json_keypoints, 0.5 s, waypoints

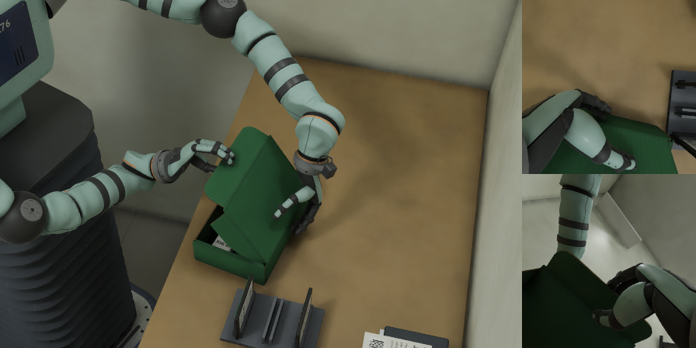R 447 171 176, 96 24 -13, 13 2 99, 25, tips 13 22 104, 18 60 104, 3 59 105. L 576 181 81, -22 -81 -55, -29 -48 83, 69, tips 12 2 104, 18 -80 106, 3 -77 105. Base. Camera 1003 -580 1211, -36 56 -75, 84 54 0
{"right": {"points": [331.2, 142.4, 191.8, 443.8, 170.2, 153.6, 449.7, 171.2, 197.9], "thumb": [13.2, 22.4, 104.3], "index": [18.4, 60.2, 104.4], "middle": [3.3, 59.3, 105.1]}, "left": {"points": [603.1, 278.4, 146.7, 563.5, 160.2, 117.9, 588.8, 202.8, 44.5], "thumb": [12.3, 2.5, 104.3], "index": [17.8, -80.2, 105.6], "middle": [3.2, -77.3, 105.3]}, "base": [0.0, 0.0, 0.000]}

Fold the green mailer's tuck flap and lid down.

{"right": {"points": [325.3, 141.6, 199.4, 436.9, 169.3, 159.6, 443.6, 170.4, 200.1], "thumb": [13.4, 22.0, 104.3], "index": [17.9, 56.0, 105.1], "middle": [3.3, 56.0, 105.1]}, "left": {"points": [603.0, 278.4, 146.6, 563.2, 159.8, 118.4, 589.0, 203.1, 43.8], "thumb": [12.4, 2.4, 104.3], "index": [17.7, -80.7, 105.5], "middle": [3.8, -80.4, 105.3]}, "base": [0.1, 0.0, 0.000]}
